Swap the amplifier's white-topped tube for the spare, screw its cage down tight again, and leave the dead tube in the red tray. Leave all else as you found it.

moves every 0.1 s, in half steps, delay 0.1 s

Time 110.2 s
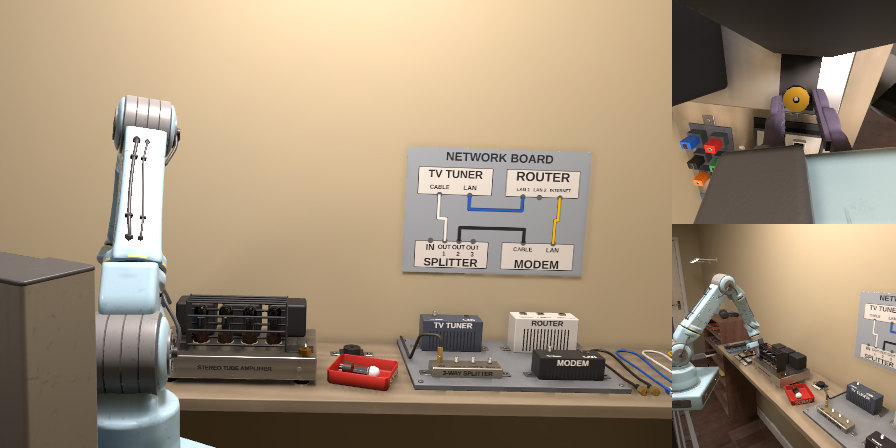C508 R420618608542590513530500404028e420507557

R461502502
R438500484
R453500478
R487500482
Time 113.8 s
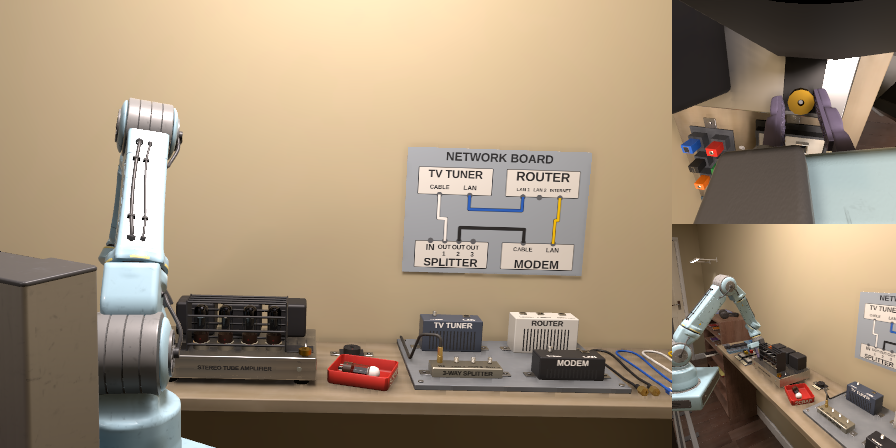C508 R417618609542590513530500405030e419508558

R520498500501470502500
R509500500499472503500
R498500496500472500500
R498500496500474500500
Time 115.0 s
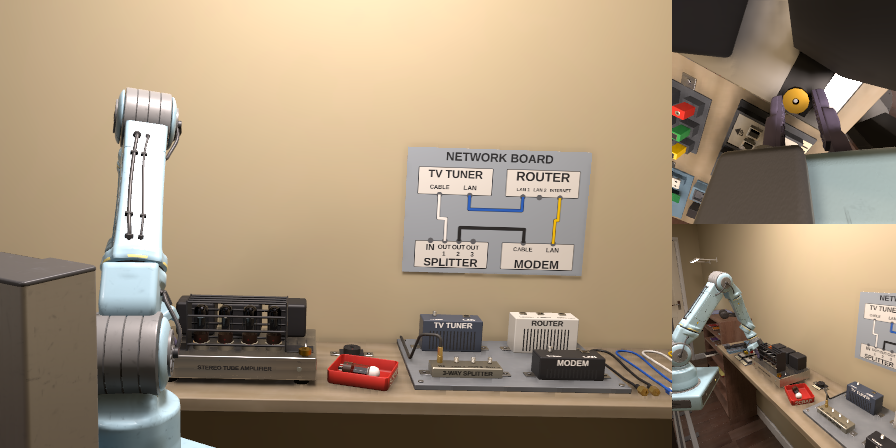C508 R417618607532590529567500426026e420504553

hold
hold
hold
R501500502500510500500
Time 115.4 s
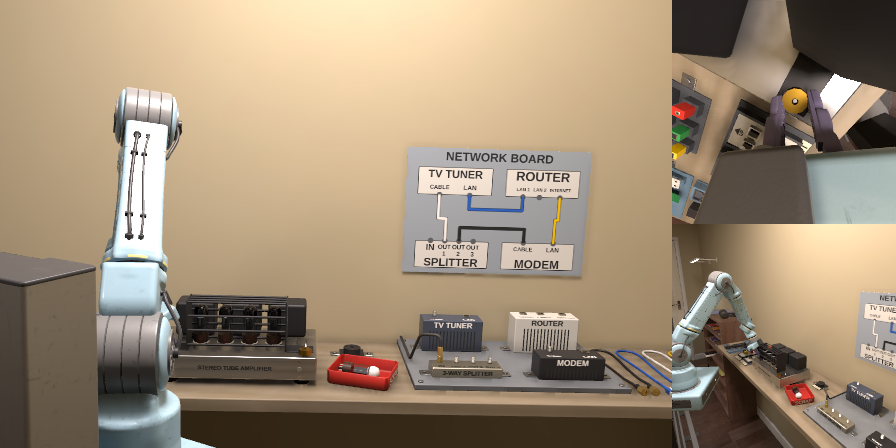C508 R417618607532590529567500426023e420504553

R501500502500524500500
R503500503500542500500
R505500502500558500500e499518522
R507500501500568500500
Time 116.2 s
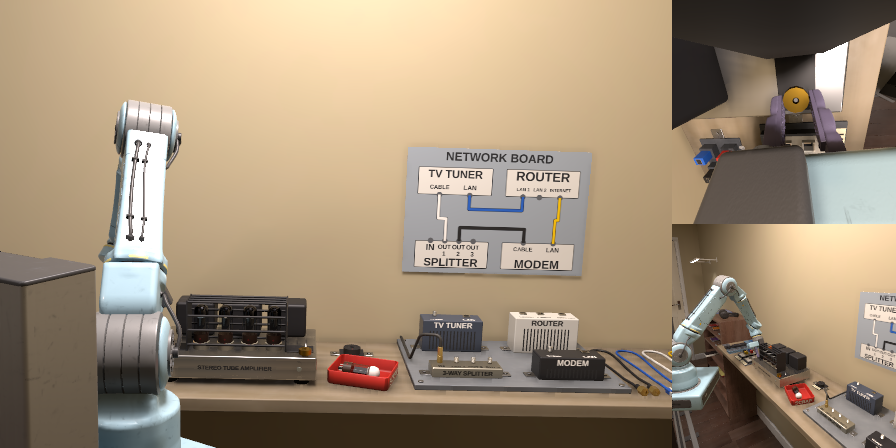C508 R419618608544590503507500400025e419509559

R507502497500544500500
R505502498500528500500
R503502497500520500500
hold
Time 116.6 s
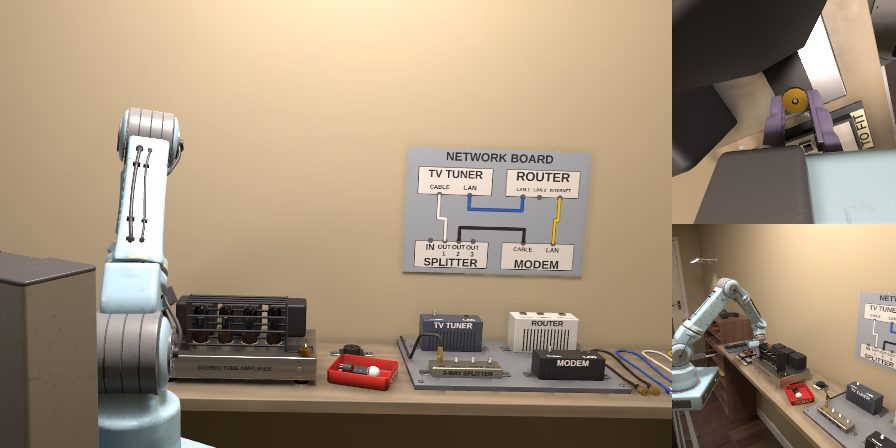C508 R420618608542590488474500403023e419512562

hold
R501502497500504500510
hold
hold
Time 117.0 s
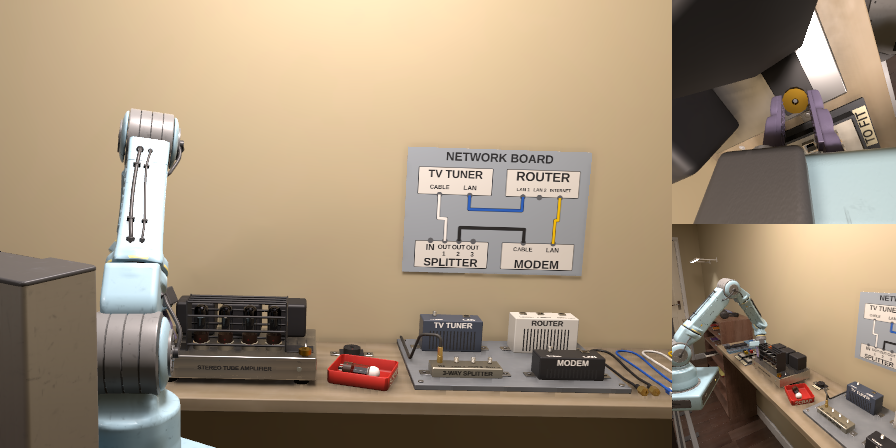C508 R420618608542590487470500404026e419512563

R499500498500502500500
R499498498
R495486502
R491472504501500502500
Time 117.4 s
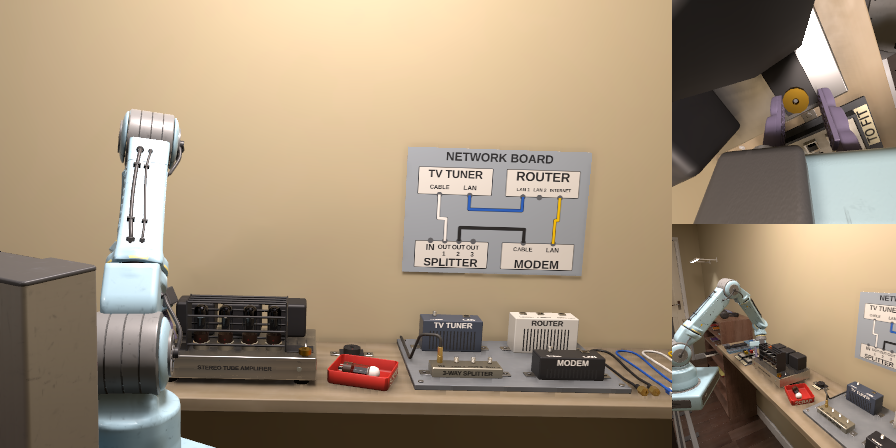C508 R420618608542590487469500405033e419512563

R491460489503498516500
R499456468505496531500
R517458442508494538500e574438425
R534466425509494540500
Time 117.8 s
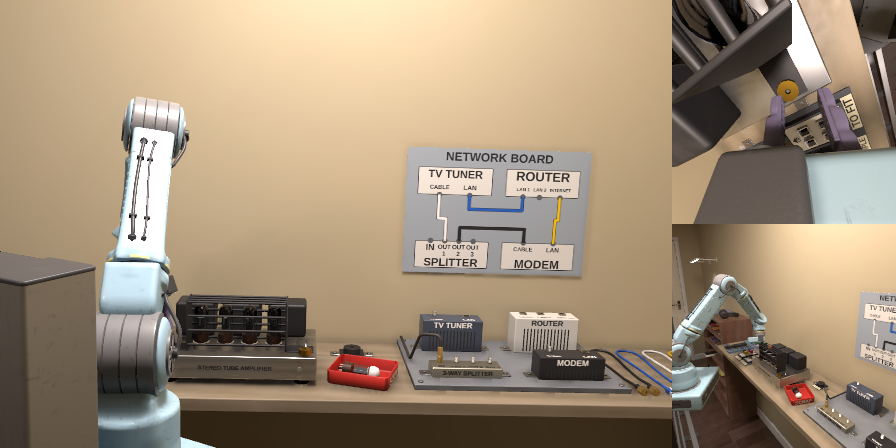C508 R419610605531594489470498405033e424506556

R547474419509494540500
R552480421508494538500e546454407
R556484431509494535500e530462416
R556486440509496533500e526474431
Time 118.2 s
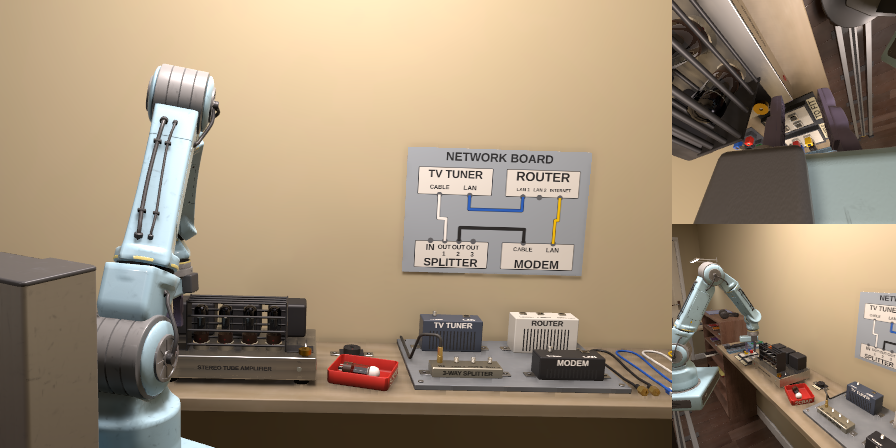C508 R430604586499600497476497403033e440492532

R560488449508496532500e528482446
R561490455509496529500e528490459
R565490460508496527500e536496468
R574492469509494529500e552504479
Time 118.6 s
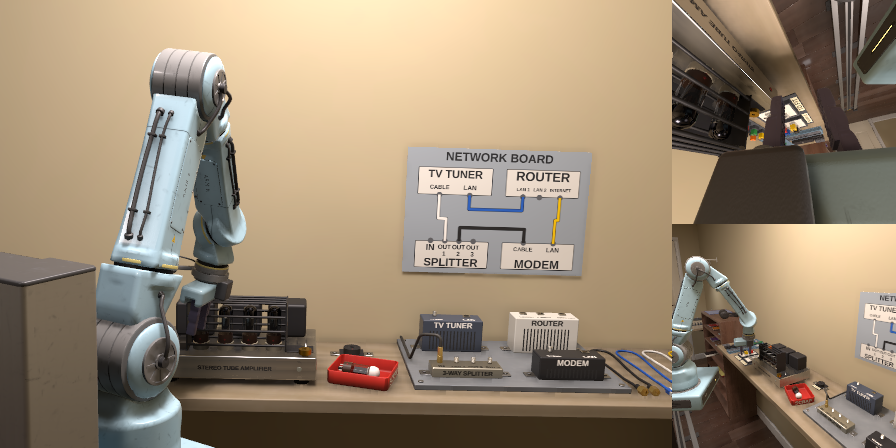C508 R441601576479598503479498402033e445489523

R584496477509494529500
R594498490506496524500
R596502505504498514500
R594506523502498505500
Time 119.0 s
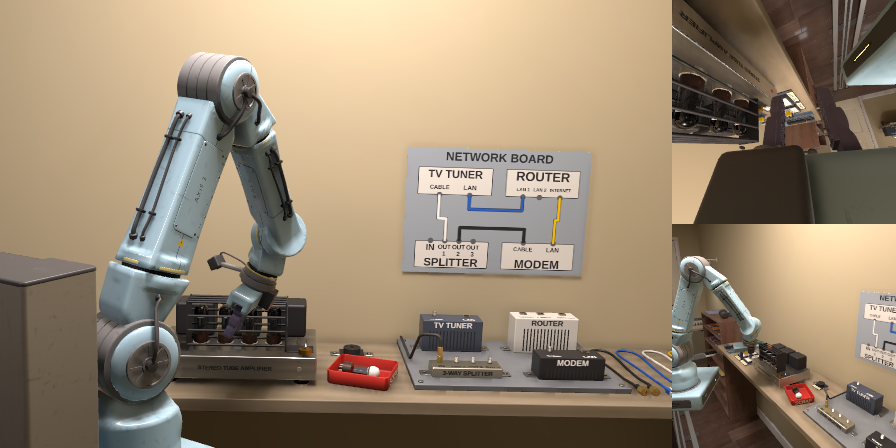C508 R460600571459591507482499402033e458491520

R592510539
R584514554500500500500
R575520565
R564524574
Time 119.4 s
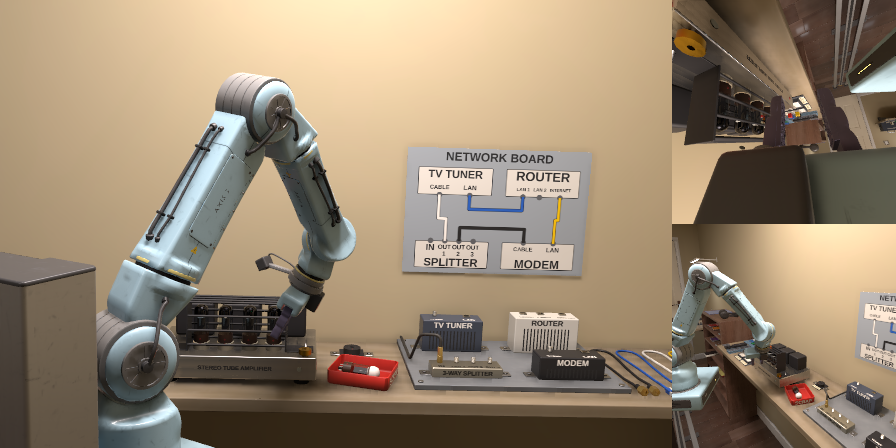C508 R480602579456590508483500402033e471498527

R555528578
R539532572
R523534560
R507530539
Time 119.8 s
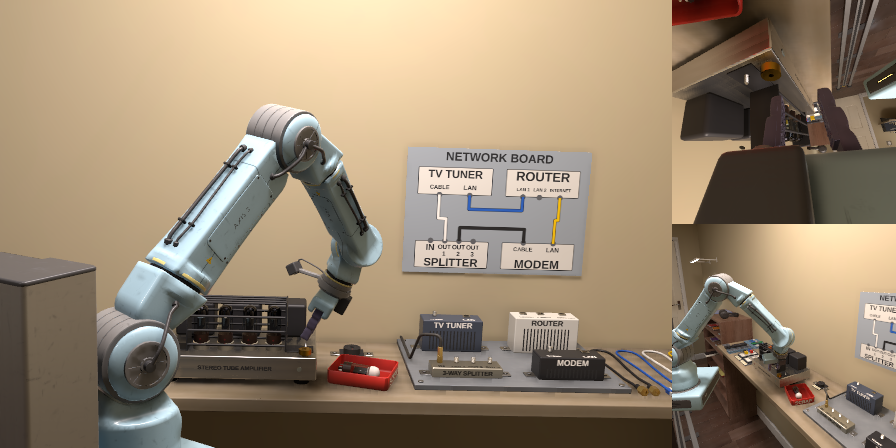C508 R492608595456590507483500402033e480510539

R497522519
R496510506
hold
hold
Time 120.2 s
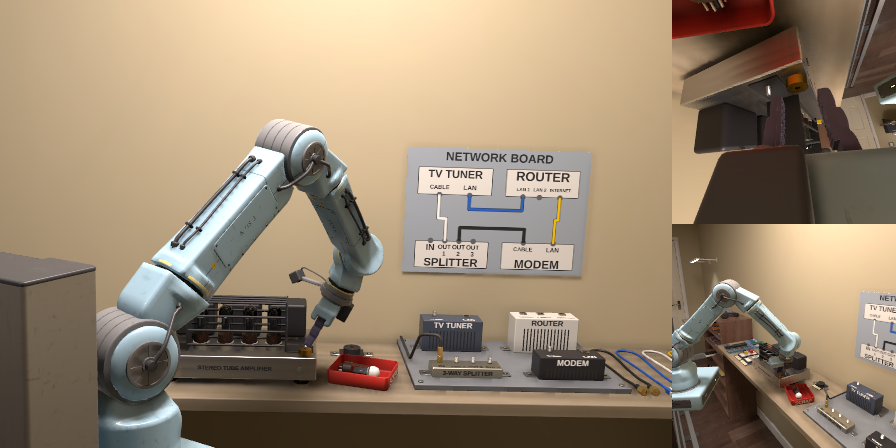C508 R493613601457590507483500402033e482515543

R494514501
R487526499e509510505
R486528498
R489520494
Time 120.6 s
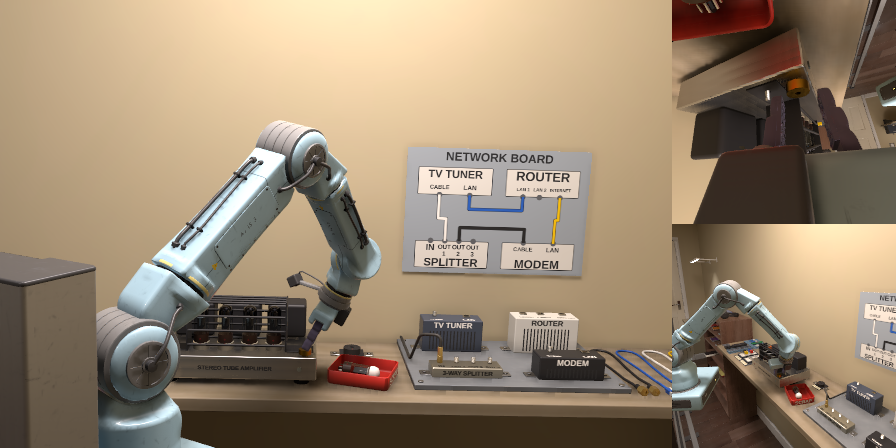C508 R491617601457590508483500402033e483516544

R494512496
hold
hold
R500500500500500500466
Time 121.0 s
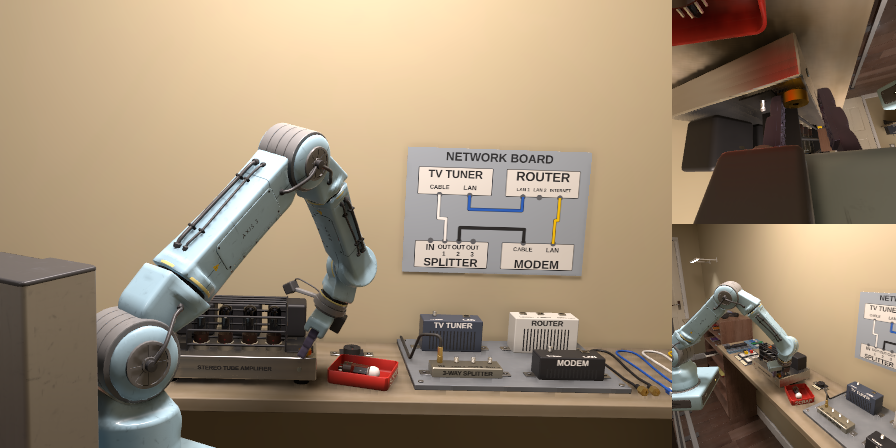C508 R490619600457590508483500402033e484516544

hold
hold
hold
hold
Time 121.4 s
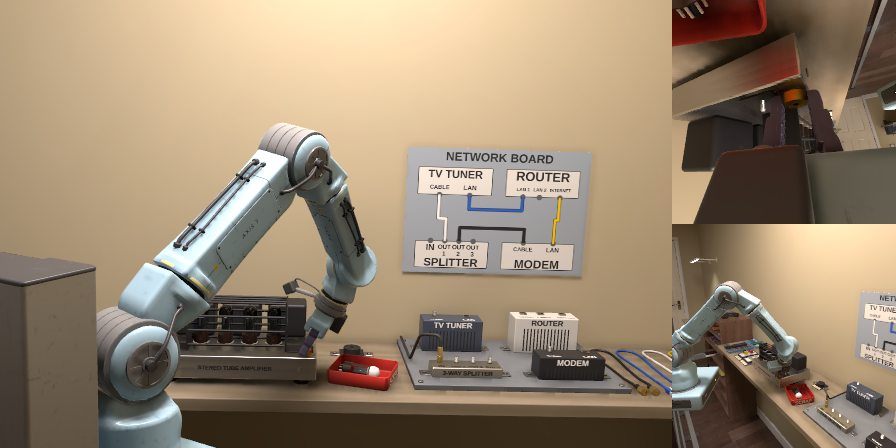C508 R490619600457590508483500402023e484516544

hold
R500496500
R500482500
R500468504
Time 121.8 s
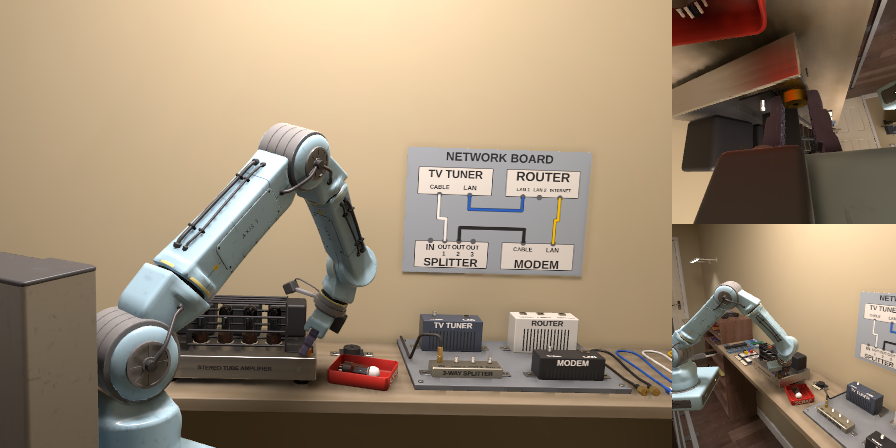C508 R490618600457590508483500402023e483516544

R500472524
R499482542
R499498542
R501508530
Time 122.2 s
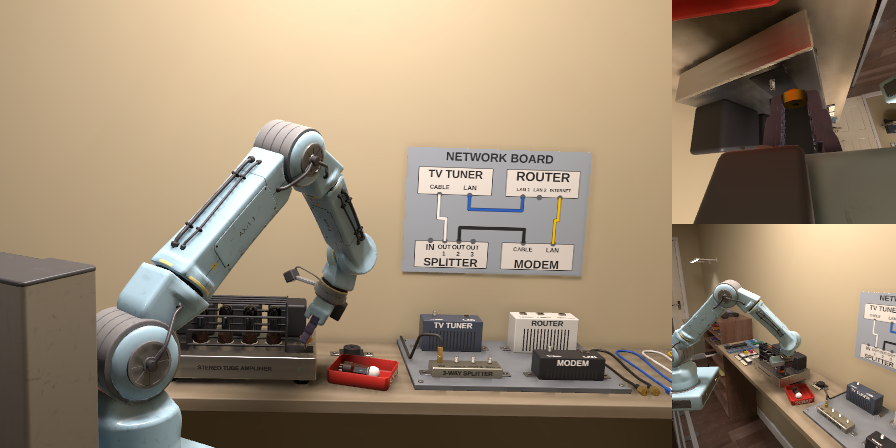C508 R490613605457590508483500402023e481515545

R500508515
hold
R500500500
hold
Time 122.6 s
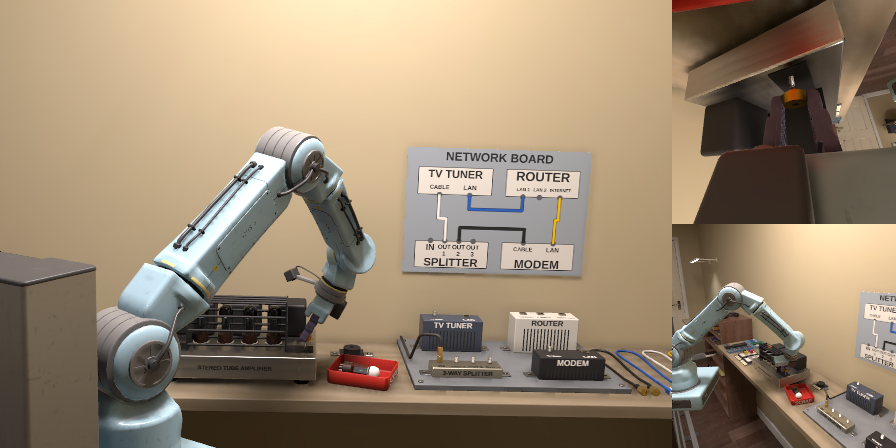C508 R490614609457590508483500402023e482518548

hold
R498506501
R499510503
R500508504
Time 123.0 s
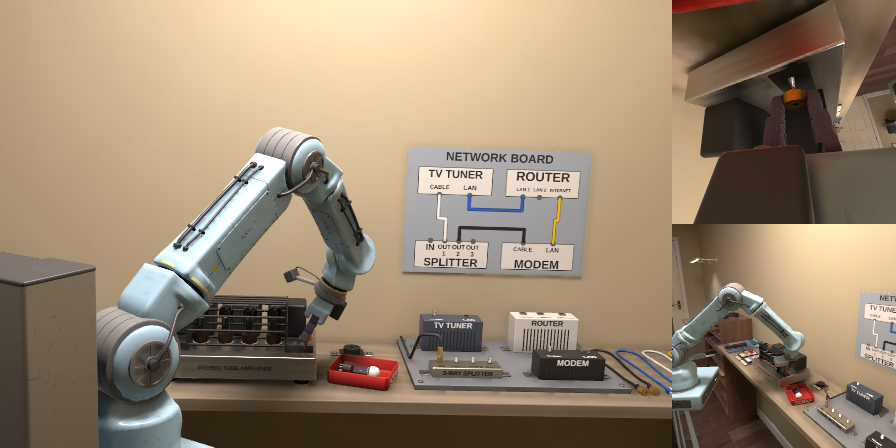C508 R489615609457590508483500402023e482518549

R500502504
hold
R496502502
R497502497
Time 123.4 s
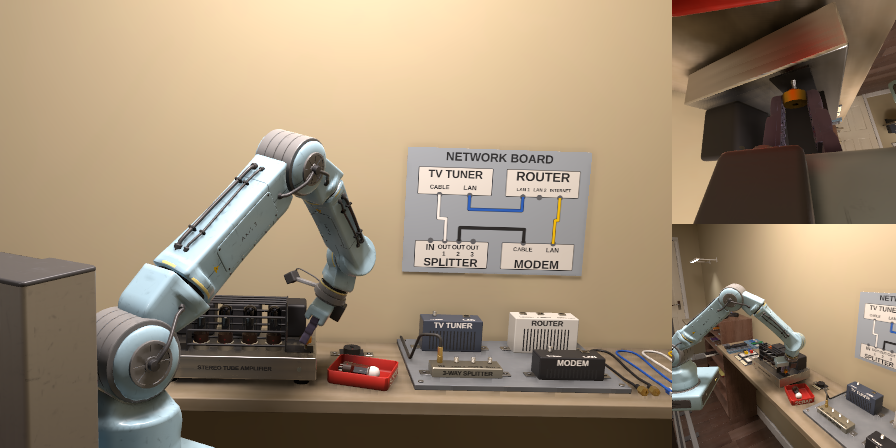C508 R490615609457590507483500402023e482519549

R498502496
R501500497
R504500498
R503500501
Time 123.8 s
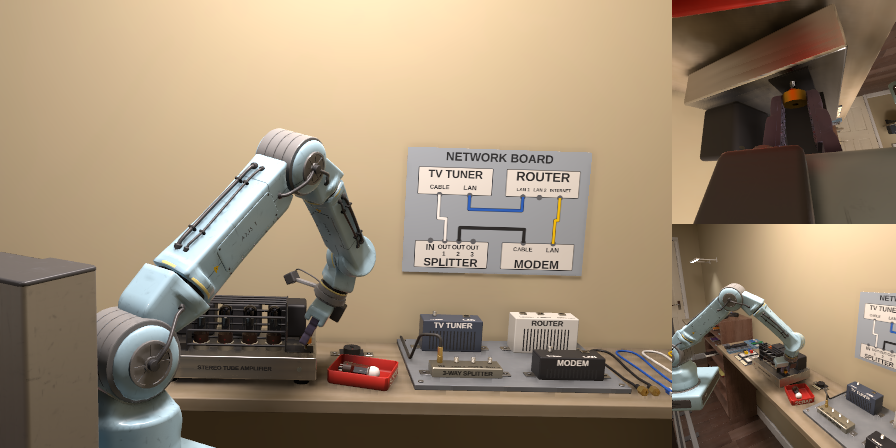C508 R490616609457590508483500402023e482519549

R502500504
R500500504
R498500505
R499502503
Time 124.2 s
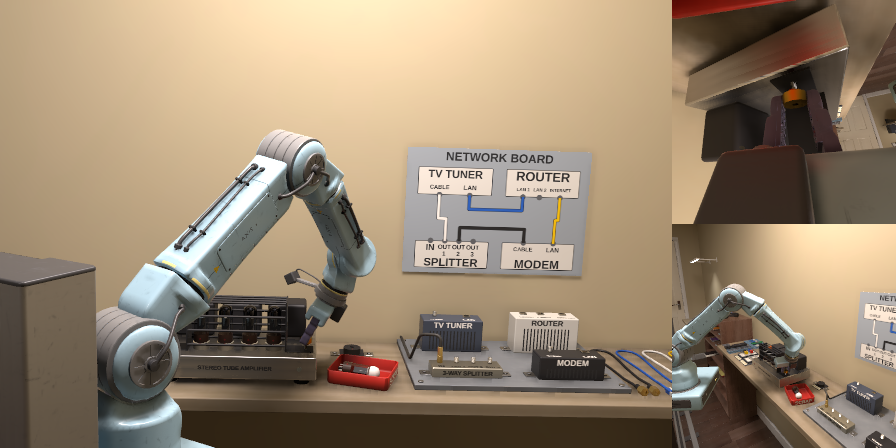C508 R490616609457590507483500402023e482519549

R498506501
R499508498
R500506500
hold
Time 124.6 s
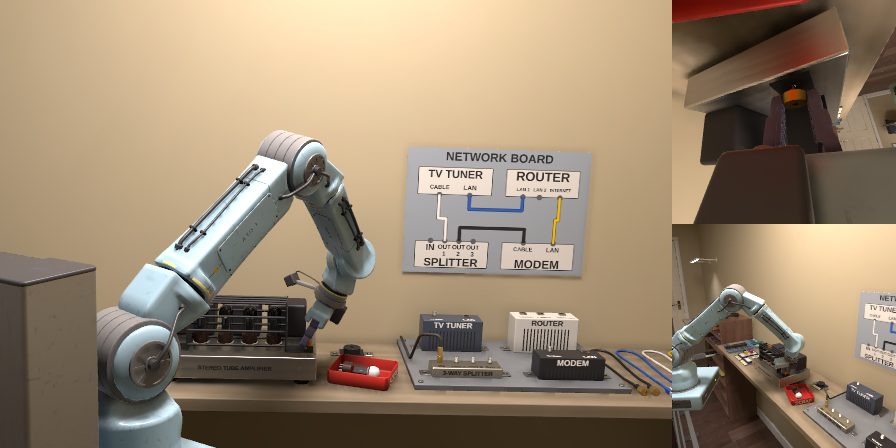C508 R490617609457590508483500402023e482519549

hold
R500502500500512500500
R503502501500526500500
R503502501500536500500
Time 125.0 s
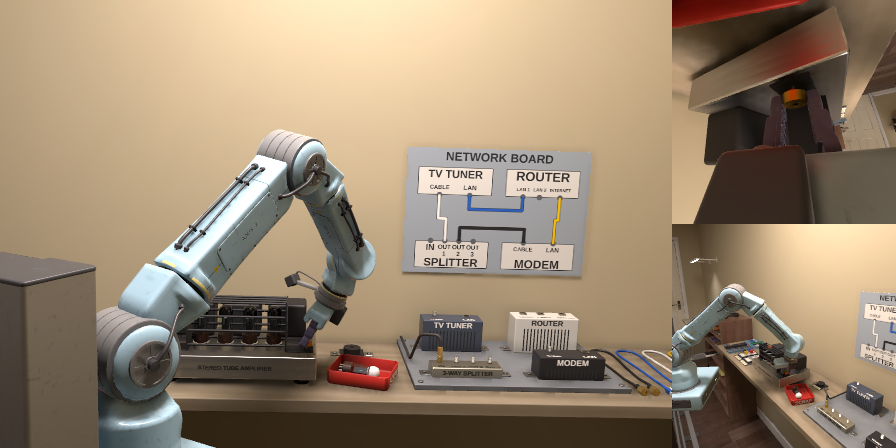C508 R490617609457590511476500403023e482519549

R504502500500542500500
R504502498500534500500
R502502499500520500510
R500502500500508500505
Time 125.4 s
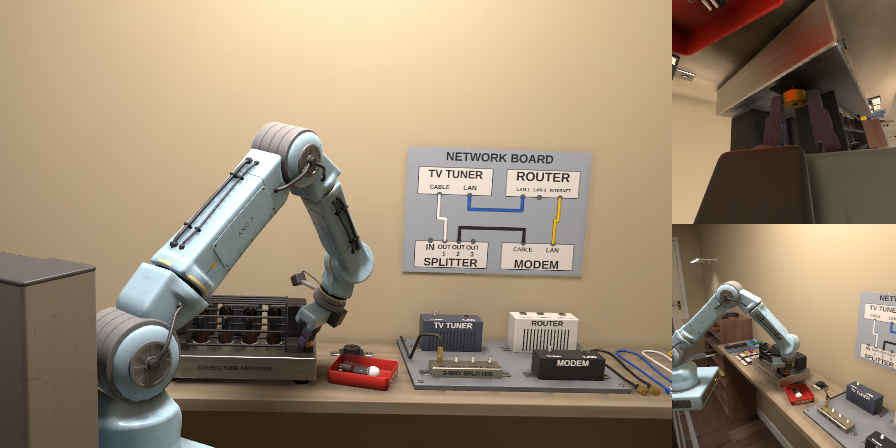C508 R491617609461590521452500412023e480516547

R500502500500502500500
hold
R498500501
R486500508
R472498517
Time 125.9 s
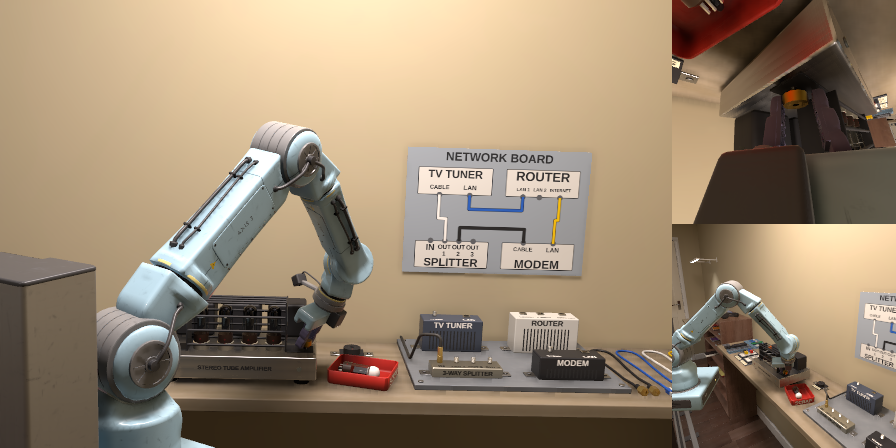C508 R491617609462590522450500413028e480516547

R476498511
R496500495
R530500475
R555500466
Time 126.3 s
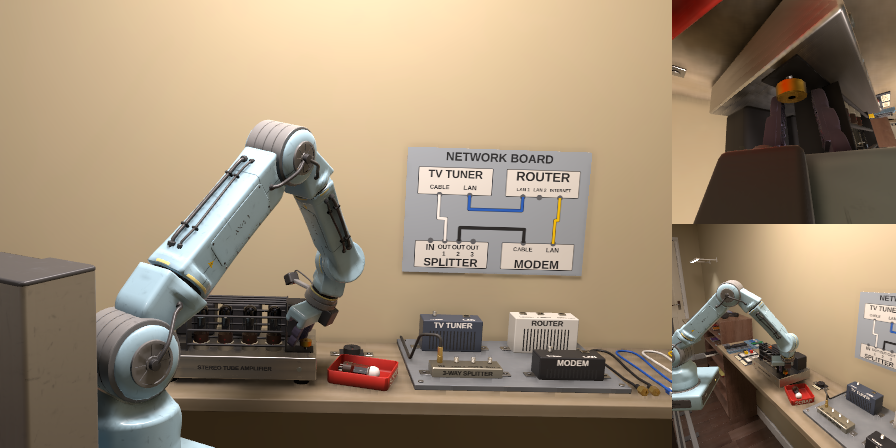C508 R487617611462590522450500413028e478515548

R552500474
R522500499
R474502529
R446502536e478500519
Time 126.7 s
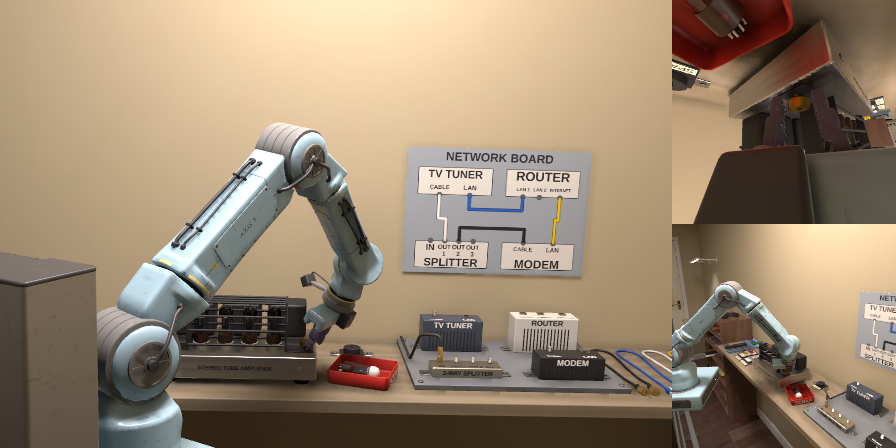C508 R495617608462590522450500413028e482516546

R452498520e482494508
R480500496500500500500e493490494
R524500471
R554500464
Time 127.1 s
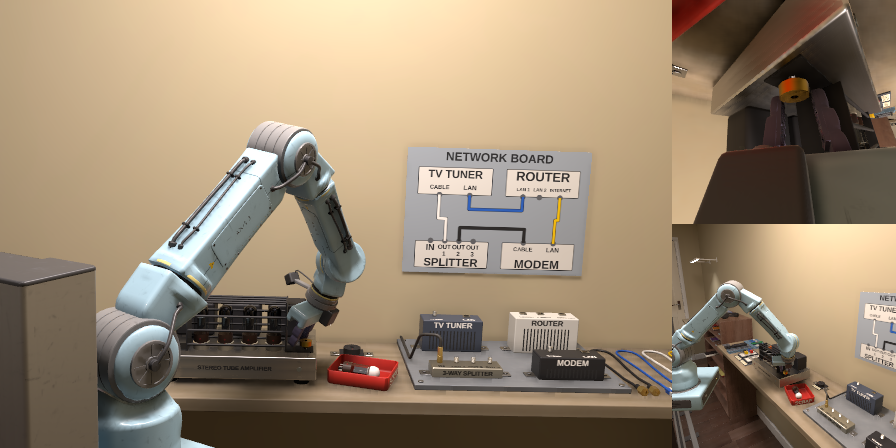C508 R487617611462590522450500413028e479515548

R552500474
R521500502
R476502529
R446500536
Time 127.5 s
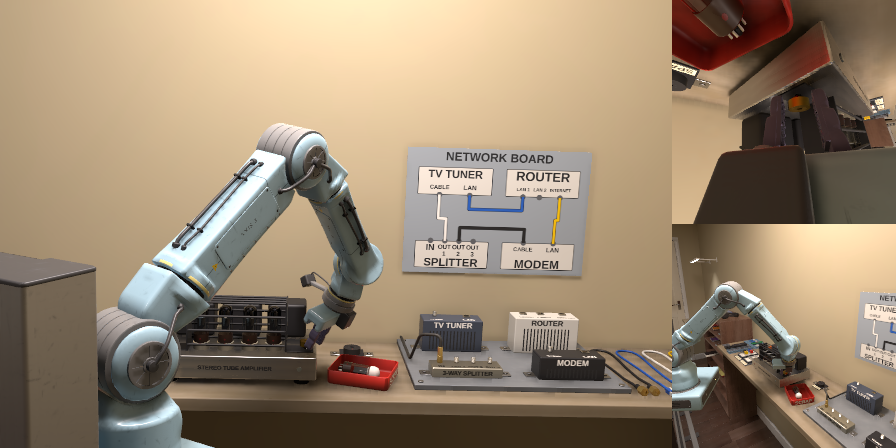C508 R495617608462590522450500413028e483517546

R452498520
R479500496
R526500471
R554500464
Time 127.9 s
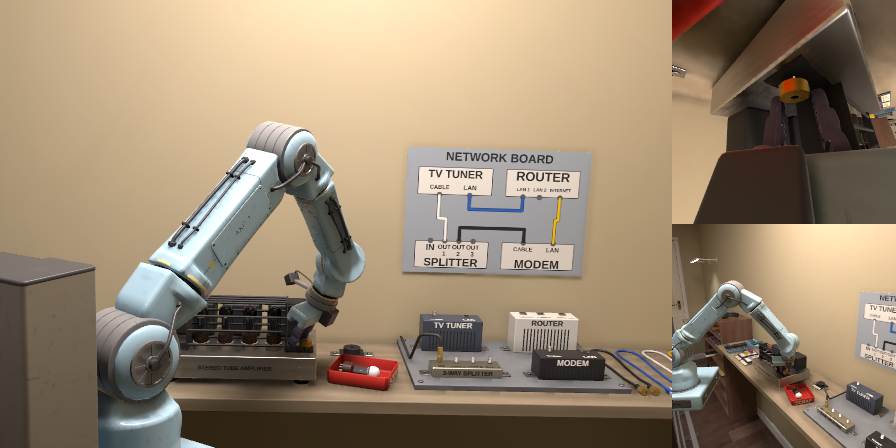C508 R487617611462590522450500413028e479515547

R550500475
R520500500
R476502529
R446502536
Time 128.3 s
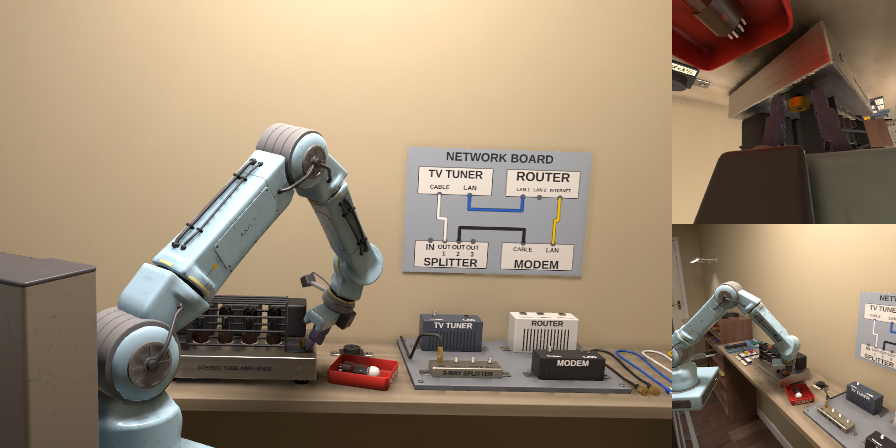C508 R495617608462590522450500413028e482517546

R452498520
R480498496
R526500471
R554500464
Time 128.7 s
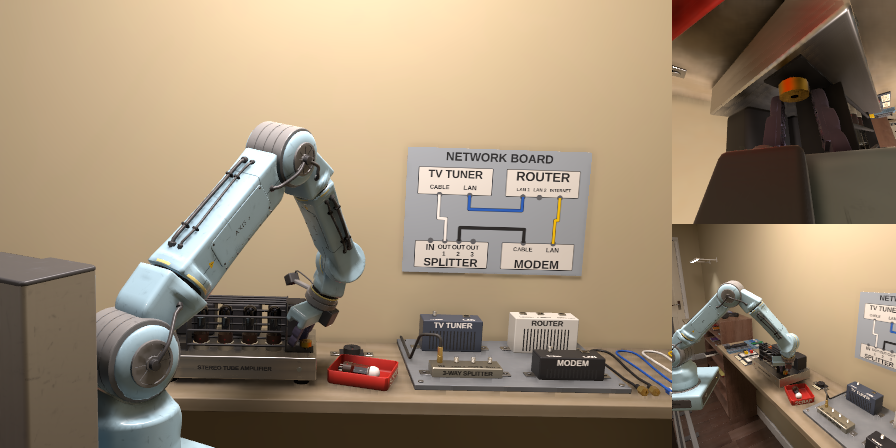C508 R487617611462590522450500413028e478515548

R550502475
R521500502
R474502529
R446502536e480498518
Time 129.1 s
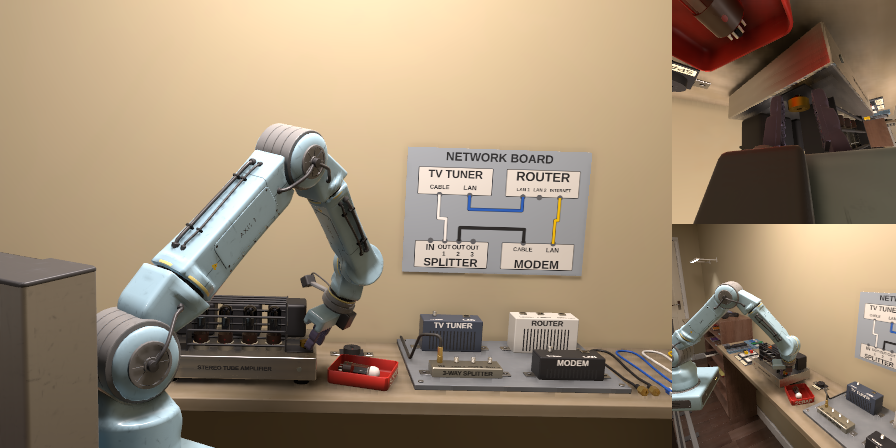C508 R495617608462590522450500413028e482517546

R452498520
R480500496
R524500471
R554500464
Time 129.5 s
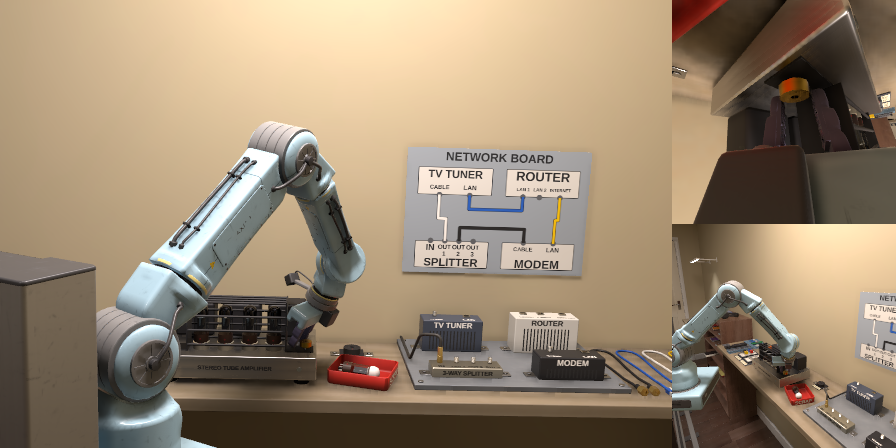C508 R487618611462590522450500413028e479515548

R550500475
R521500502
R476502529
R448500537
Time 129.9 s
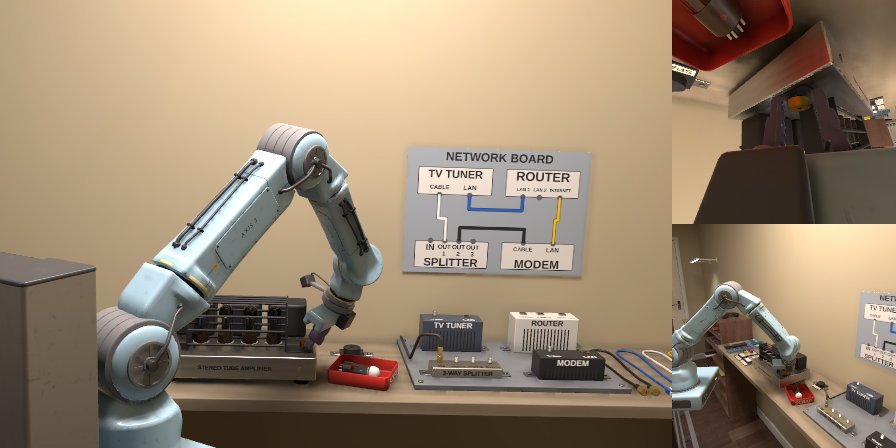C508 R495618608462590522450500413028e483517546

R458498528
hold
R498500501
hold
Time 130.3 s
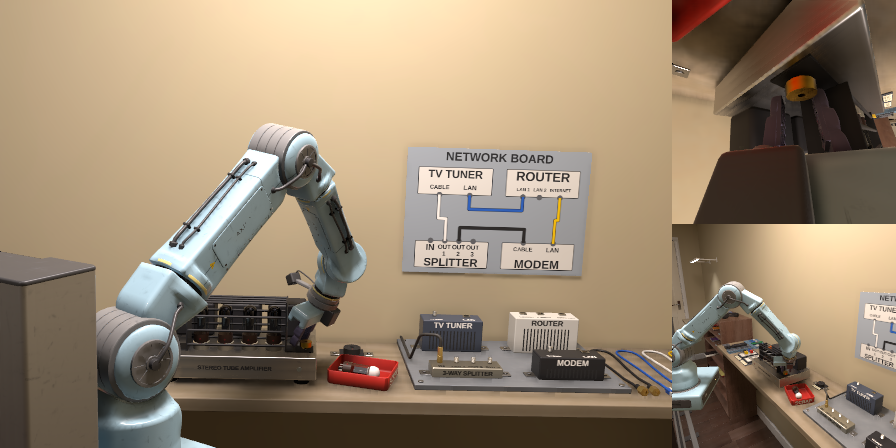C508 R488618613462590521450500413028e479516549

hold
hold
R496500491
R496500482
